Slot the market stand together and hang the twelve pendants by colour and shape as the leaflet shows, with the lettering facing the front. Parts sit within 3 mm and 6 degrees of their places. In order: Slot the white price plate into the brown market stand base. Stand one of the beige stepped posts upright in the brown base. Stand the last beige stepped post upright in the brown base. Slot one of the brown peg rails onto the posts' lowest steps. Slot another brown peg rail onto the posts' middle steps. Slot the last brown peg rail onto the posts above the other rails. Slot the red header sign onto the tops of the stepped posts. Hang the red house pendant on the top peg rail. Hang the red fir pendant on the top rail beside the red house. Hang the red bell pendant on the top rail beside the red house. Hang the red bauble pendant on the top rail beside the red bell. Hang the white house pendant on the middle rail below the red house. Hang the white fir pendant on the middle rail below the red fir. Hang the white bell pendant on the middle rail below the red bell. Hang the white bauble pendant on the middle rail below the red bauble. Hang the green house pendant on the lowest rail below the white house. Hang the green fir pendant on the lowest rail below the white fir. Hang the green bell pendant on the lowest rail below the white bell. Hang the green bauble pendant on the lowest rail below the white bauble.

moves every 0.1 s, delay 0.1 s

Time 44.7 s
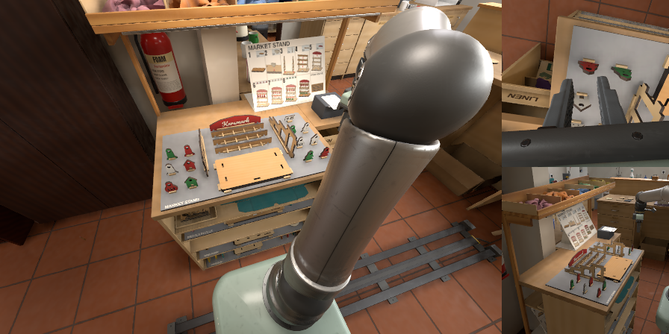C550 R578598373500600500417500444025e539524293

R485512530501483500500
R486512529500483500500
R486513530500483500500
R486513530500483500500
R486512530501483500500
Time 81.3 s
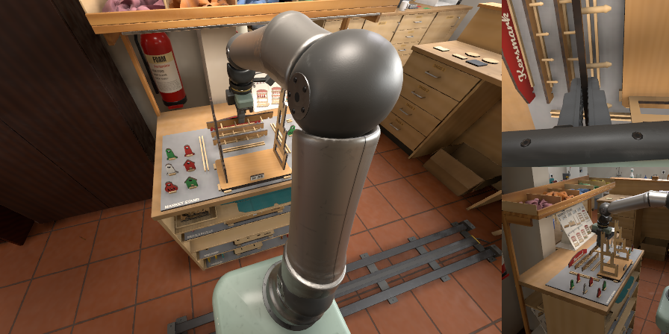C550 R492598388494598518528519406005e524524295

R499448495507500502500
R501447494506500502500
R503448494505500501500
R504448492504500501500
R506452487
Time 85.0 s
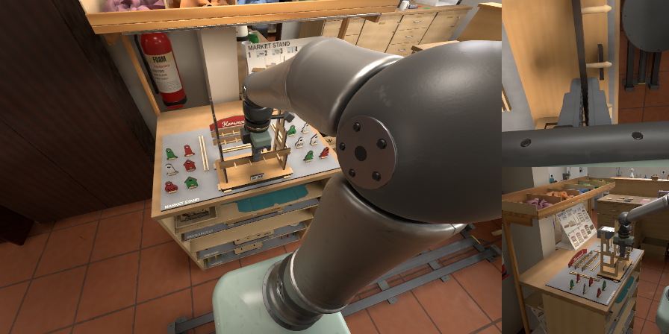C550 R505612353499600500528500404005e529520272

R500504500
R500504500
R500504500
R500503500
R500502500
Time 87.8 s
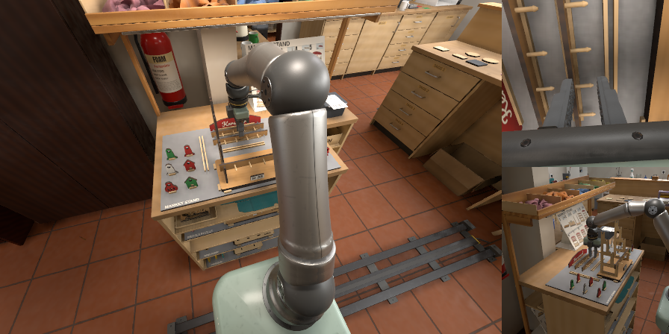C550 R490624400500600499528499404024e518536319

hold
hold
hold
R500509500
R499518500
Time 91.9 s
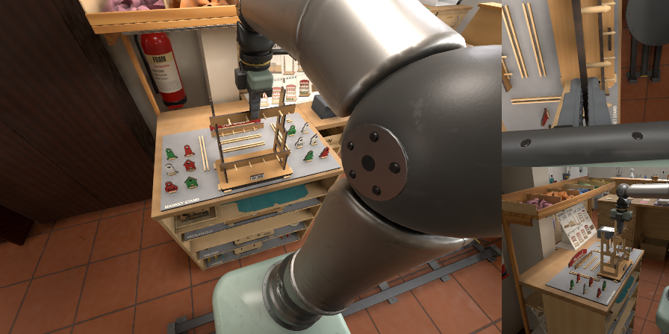C550 R504578359499600502528502404005e529520270

R499523501
R500512500
R500504501
R500501500
hold
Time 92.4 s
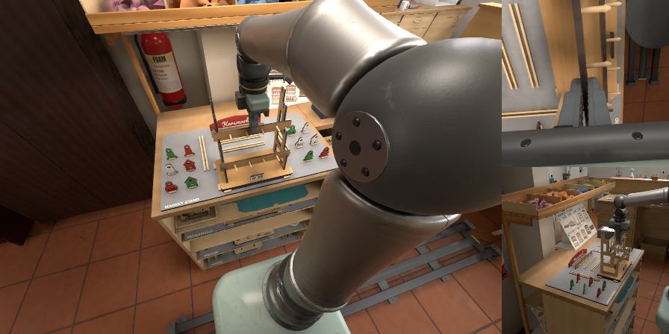C550 R503589360500600501528501404005e528520273

hold
hold
R500503501
R500506501
R500507500
R500506500
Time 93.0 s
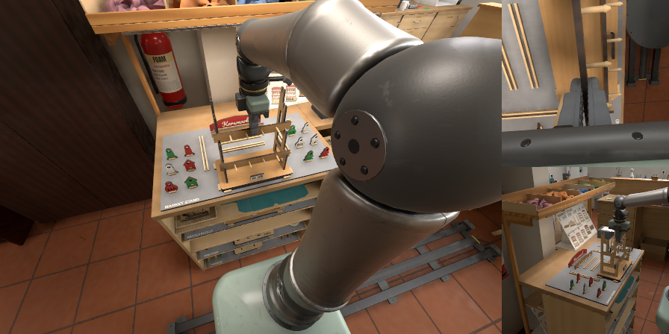C550 R503591360500600500528500404005e528520273

R500505500
R500504500
R500503500
R500503500
hold
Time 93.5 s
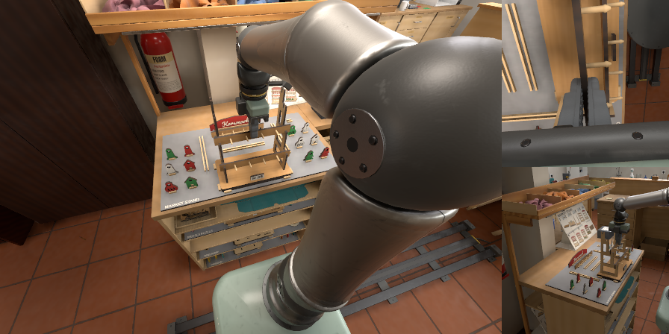C550 R503594360500600501528501404005e528520274

hold
hold
R500502500
R500504500
R500504500
R500504500
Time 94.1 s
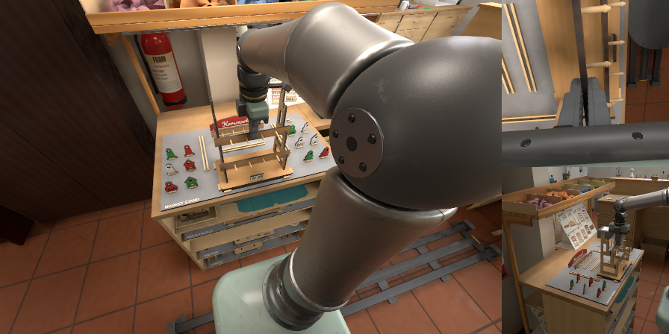C550 R503595360500600501528501404005e528520274

R500504500
R500504500
hold
hold
R500501500499499500519
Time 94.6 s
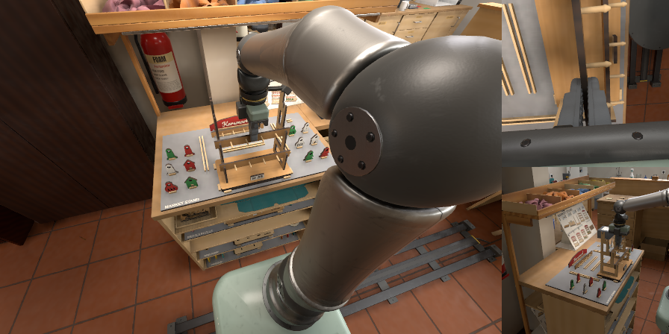C550 R503597360500600501528501404005e528520274

R500500500
R500500500500500500500
hold
hold
hold
hold
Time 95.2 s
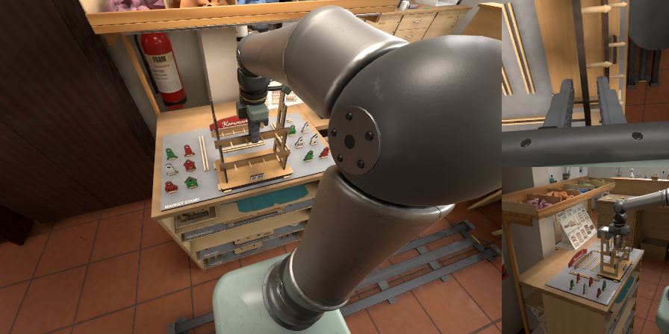C550 R503597360500600500528500404024e528520275

hold
R500490500
R499480502
R493476510501500501500
R486480520503500501500
R479493530505500501500
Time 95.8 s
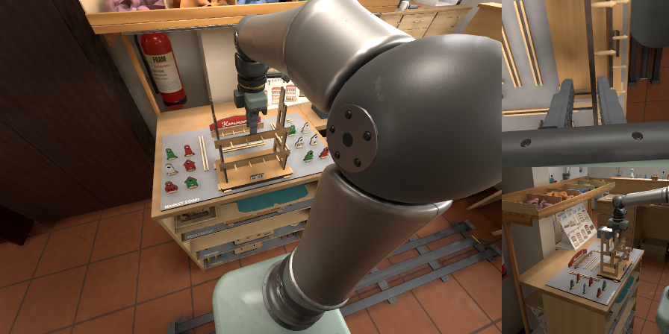C550 R501588363499600502528502404024e528520275

R477507536505500501500
R481521538505500502500
R486529536505500502500
R489533534504500501500
R491534534503500501500
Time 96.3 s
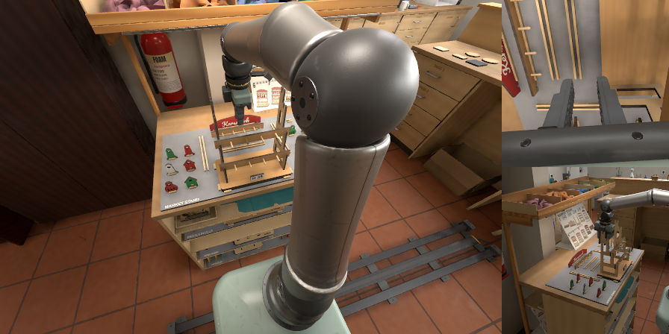C550 R491597382497599510528510405024e524523291

R493533535
R495532536500500500500
R496531536497500499500
R498529536496500498500
R499528535495500498500
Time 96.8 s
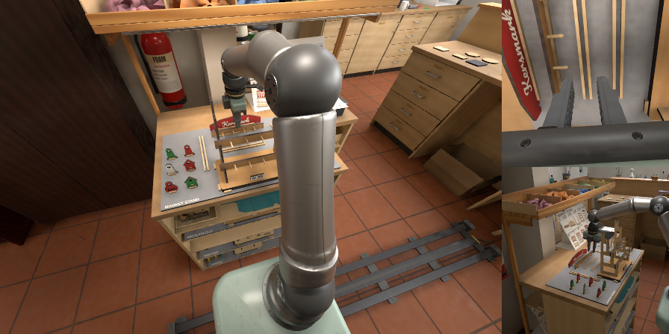C550 R487614402497600508528509404024e519532312

R499525532494500499500
R499519525496500499500
R499513516498500499500
R499506507
R500502503
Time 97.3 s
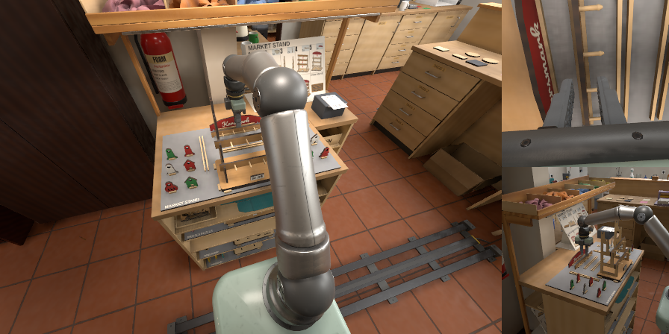C550 R487625415500600500528500404024e515546331

R500500500500500500500
hold
R500502500
R500509500
R500518500
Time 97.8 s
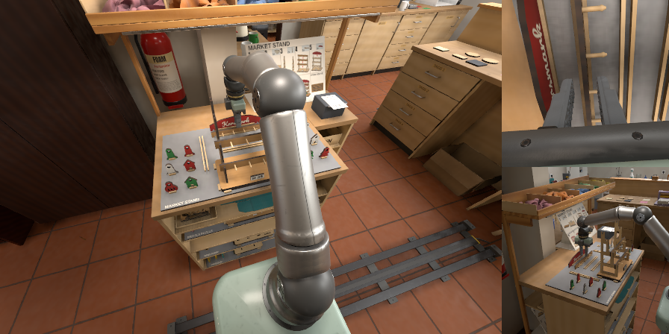C550 R487626416500600500528500404024e515547332

R500519500
R500515500
R500509500
hold
hold
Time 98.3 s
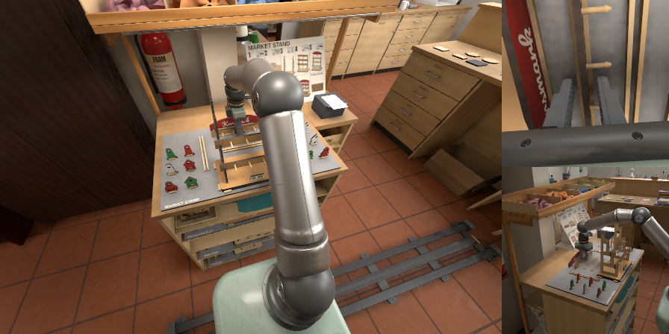C550 R487634416500600500528500404024e514549334

R500500500500500500476
hold
hold
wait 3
R500489499
R500478496501500500500
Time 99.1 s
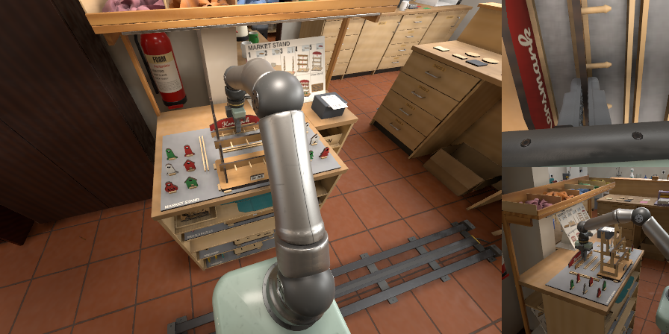C550 R487634416500600500528500404005e514549334

R502473483504500501500
R504473469507500502500
R505469463508500503500
R505466464508500503500
R505461470507501502500
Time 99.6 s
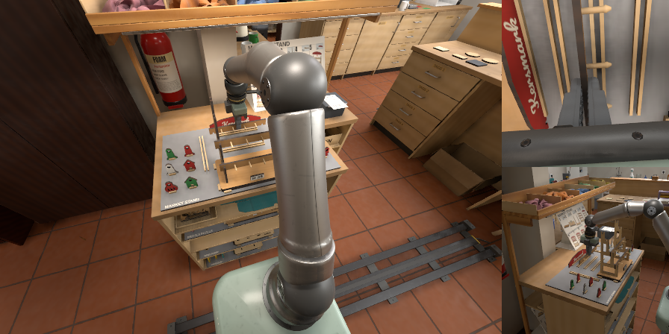C550 R488620404497600510528510405005e519535317

R504456475506500502500
R503454480504500501500
R504452482504500501500
R503451485505500501500
R503451487505500501500
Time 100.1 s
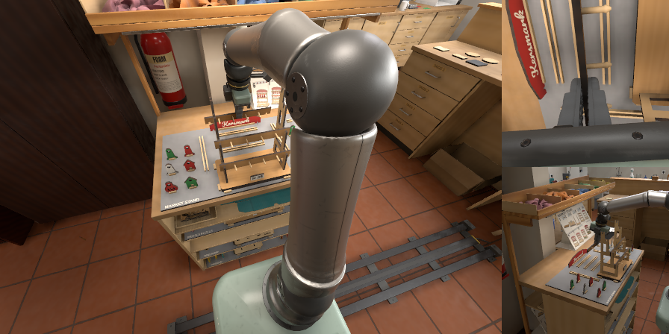C550 R491595391494598521527522406005e524524294

R503450490504500502500
R504450491504500502500
R504450492504500501500
R505451491
R510462479499500500500
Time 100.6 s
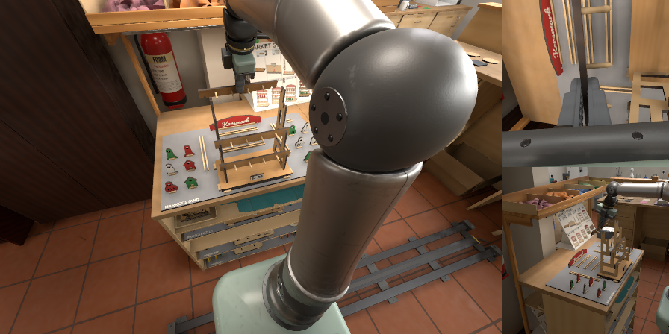C550 R493567385491595530527531409005e526521282

R514475465495500499500
R517491457490500497500
R516508461487500496500
R511526479485500496500
R504538497485500496500
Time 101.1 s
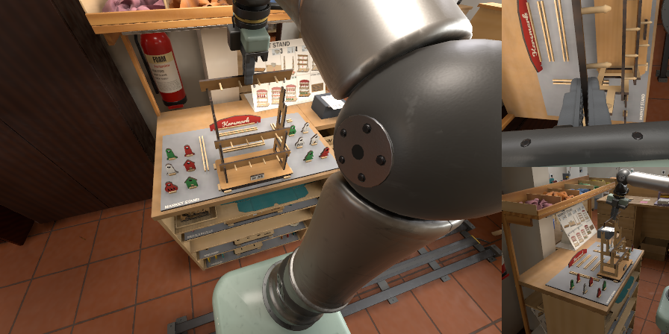C550 R500557367494598518528519406005e528520271

R501535506488500496500
R500522504493500498500
R500511502497500499500
R500506502
hold
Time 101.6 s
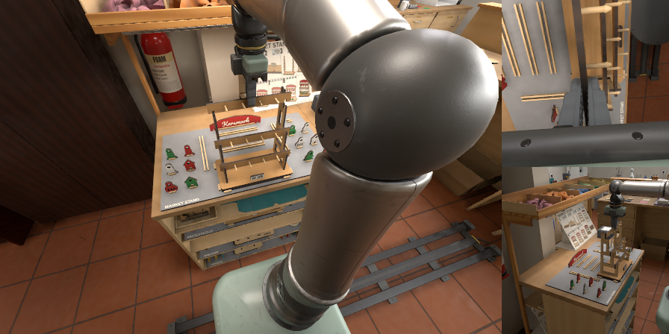C550 R501571367500600500528500404005e527521280

hold
hold
hold
R500503500
R501507500
R501507500
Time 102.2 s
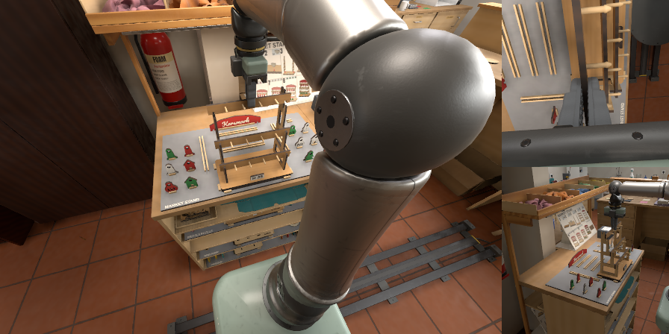C550 R501572367500600500528500404005e527521280

R500506500
R500505500
R500504500
R500503499
R500503500
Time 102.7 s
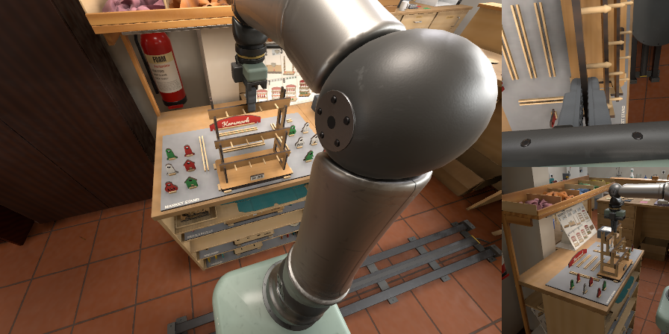C550 R501576367500600500528500404005e527521280

hold
R500500500499500500500
hold
R500500500
hold
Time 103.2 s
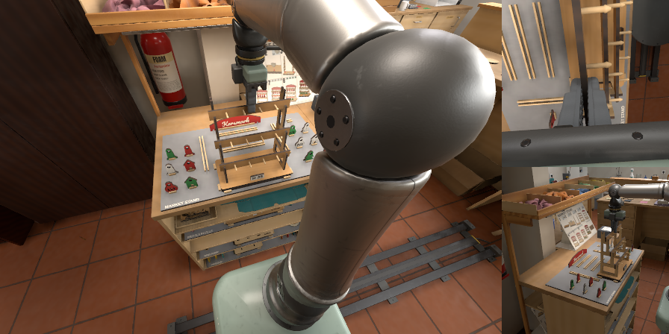C550 R501576367500600500528500404005e527521281

R500502500
R500503500
R500504500
R500505500
R500504500
R500503500
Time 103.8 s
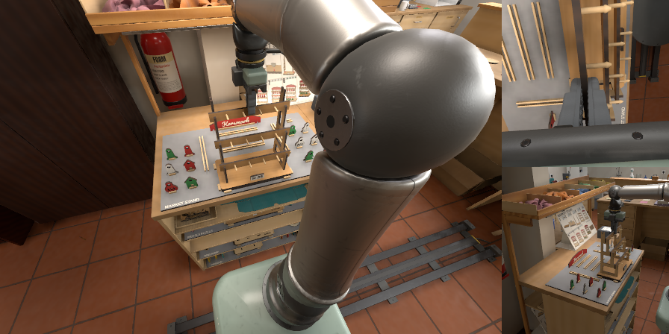C550 R501578367500600499528500404005e527521281

hold
hold
hold
R500501500500500500519
R500500500
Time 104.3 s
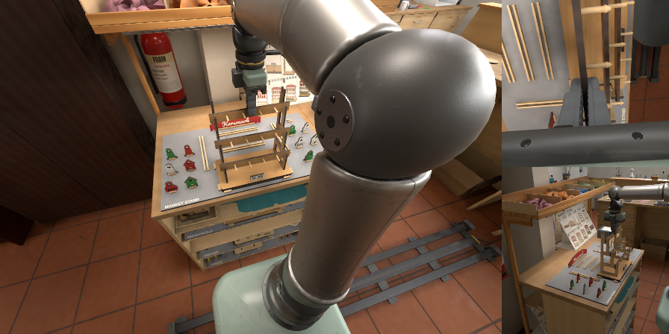C550 R501579367500600500528500404007e527521280

hold
hold
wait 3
R500490500
R499480502
R492477511503500501500
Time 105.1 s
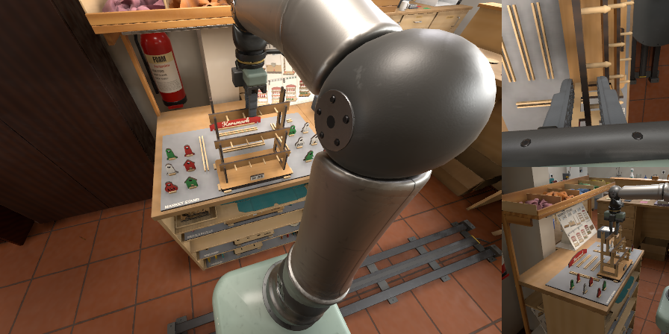C550 R501577367500600500528500404024e527521280

R483480523507500502500
R478494533510500503500
R477510539511500503500
R481525538511500503500
R486535533510500503500
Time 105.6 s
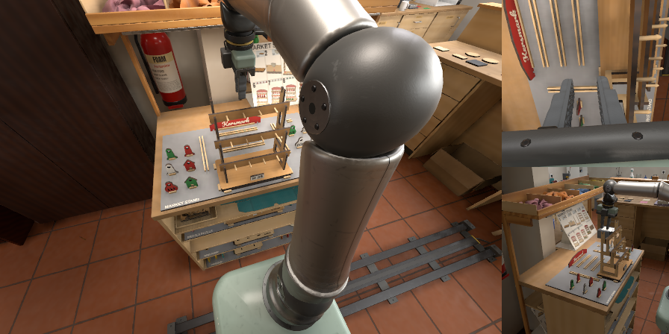C550 R493571381496599513528513405024e525522288

R491540528508500502500
R493543525505500502500
R494546520
R496548518500500500500
R496545521497500499500
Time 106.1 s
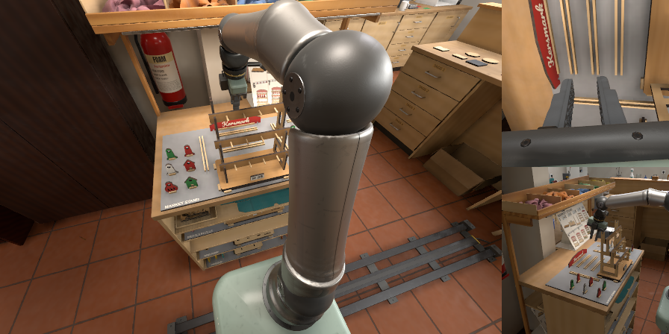C550 R487593396493597524527525407024e522525297

R496540526495500498500
R496532533493500498500
R496523539491500497500
R497518542489500497500
R497514539490500497500
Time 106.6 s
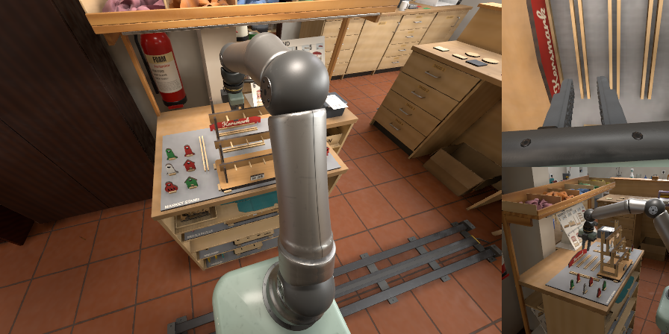C550 R485613412496599513528513405024e517538321

R498510530493500498500
R498506520495500499500
R500503510
hold
R500499500
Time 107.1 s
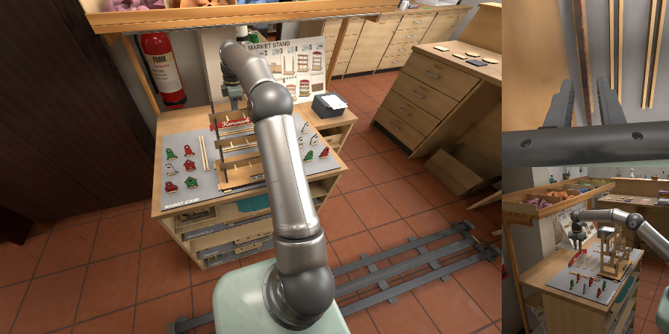C550 R484618426500600499528499404024e512557341

R500500501
hold
R500502500
R500511500
R500520500
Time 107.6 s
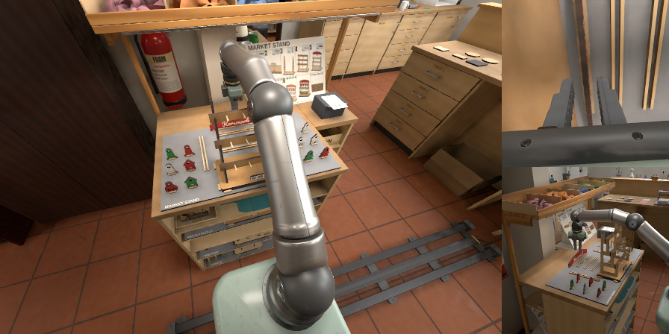C550 R484618427500600500528500404024e512557341

R500522500
R500519500
R500511500
hold
hold
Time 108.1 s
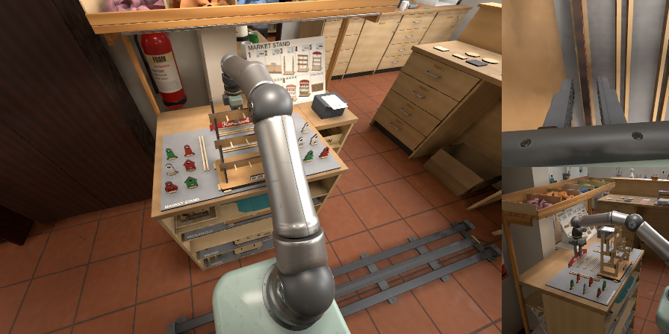C550 R484628427500600500528500404024e512558341

R500500500500500500476
R500500500
hold
hold
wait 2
R500489499
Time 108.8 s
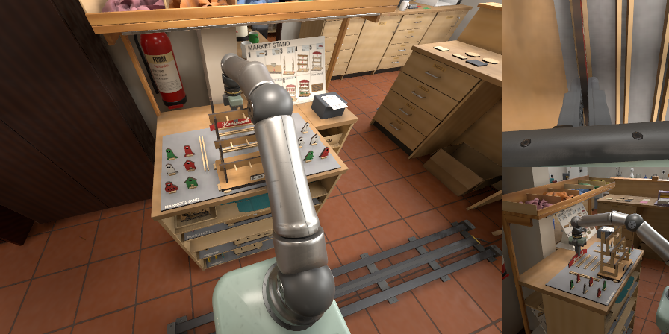C550 R484628427500600500528500404005e512558341

R501478495501500500500
R504475480504500501500
R507479464507500502500
R509481455508500502500
R509482453508500502500
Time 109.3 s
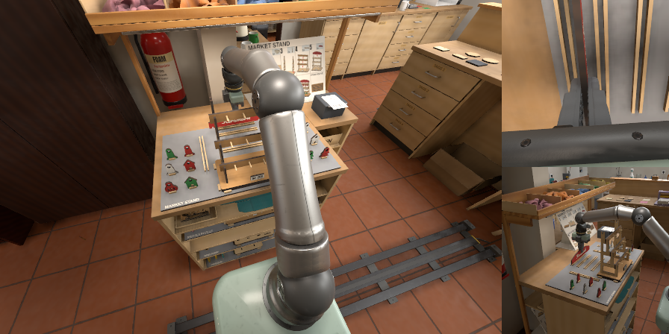C550 R485619418498600506528506404005e515545330

R509477455508500502500
R508470459507500502500
R506463467506500502500
R505457474505499502500
R504453478505499502500
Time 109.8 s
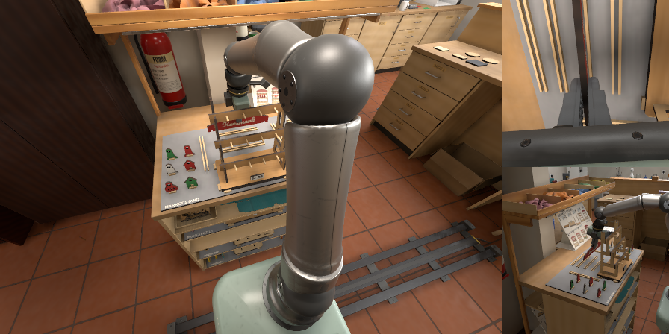C550 R490604395494598521527522406005e523526300

R504451482505500501500
R504450484504500501500
R504449486504500502500
R504449489504500502500
R504448491504500501500
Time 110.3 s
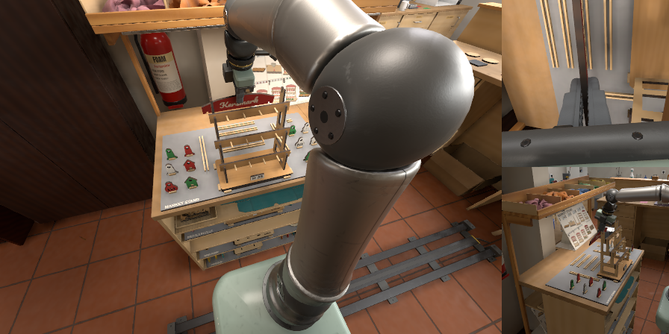C550 R492576385491595530527532409005e526521281

R505450492503500501500
R506453490
R508469487496500499500
R510487484490500497500
R510498484488500496500
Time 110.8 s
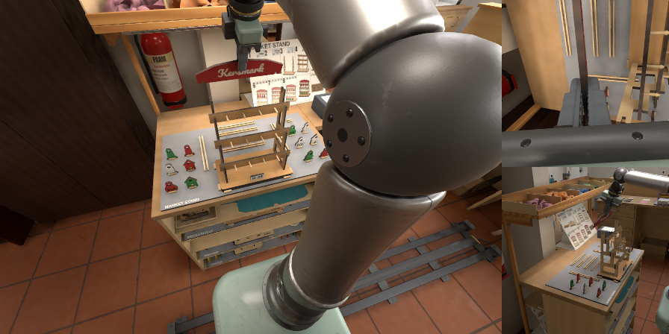C550 R495551379490594532527534410005e527520277

R509503486487500496500
R506509490486500496500
R503513496486500496500
R500512499489500496500
R500508500492500497500
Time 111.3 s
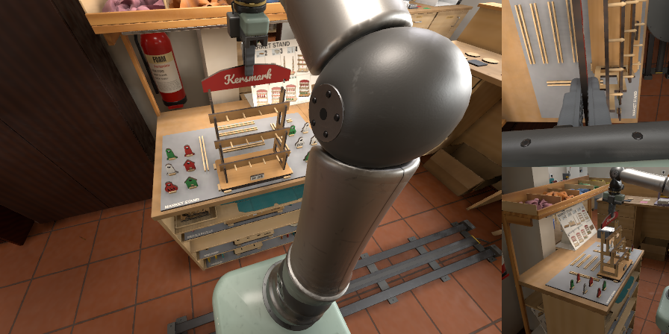C550 R500554373497600508528509404005e526521285

R500504500495500499500
R500503500
hold
hold
hold
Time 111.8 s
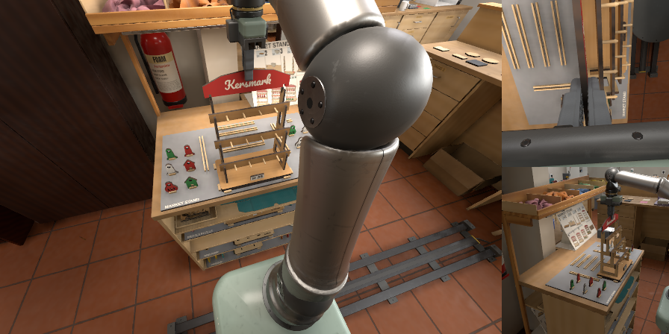C550 R499556373499600500528500404005e525523289

R501503500
R501506500
R500507500
R500506500
R500505500
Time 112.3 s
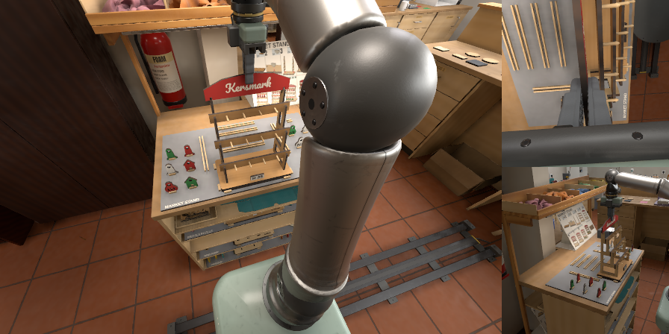C550 R500559373499600500528500404005e525522289

R500504500
R500503500
R500502500
R500502500
hold
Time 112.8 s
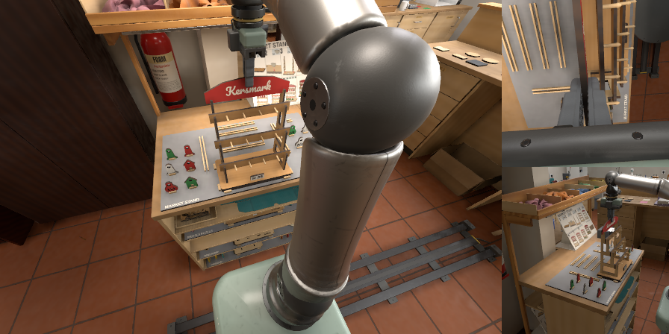C550 R500561373499600500528500404005e526522288

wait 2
R500501500
R500503500
R500504500
R500504500
R500504500
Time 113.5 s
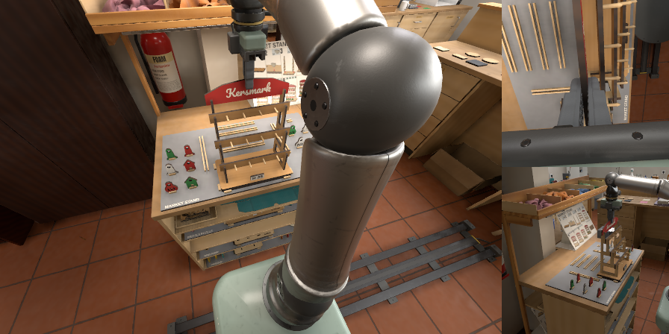C550 R500562373499600500528500404005e526522288

R500503500
hold
R500501500
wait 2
R500501500500500500519
R500500500
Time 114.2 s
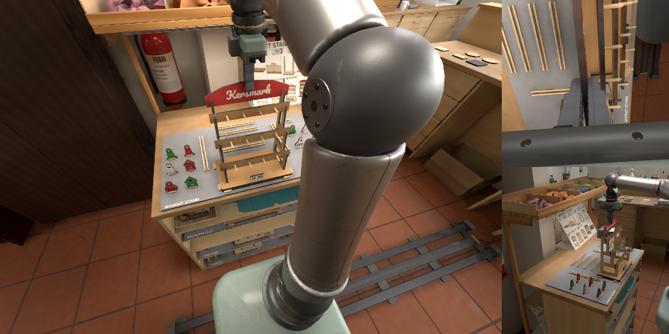C550 R500563373500600500528500404005e526522288

hold
hold
hold
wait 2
R500491500499500503500
R499482498498501507500
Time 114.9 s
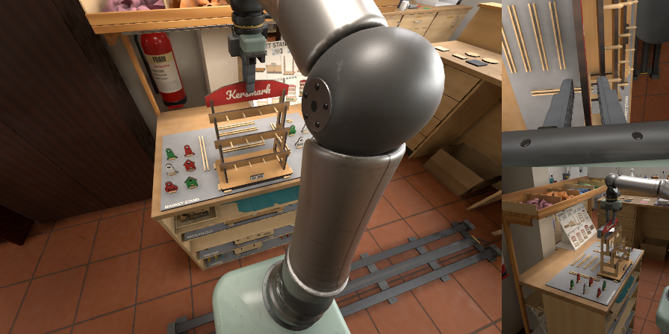C550 R500563373499600500528500404024e526522288

R498477491497505511500
R495477484497509512500
R488484479498513510500
R480493478499516507500
R475500477500517504500
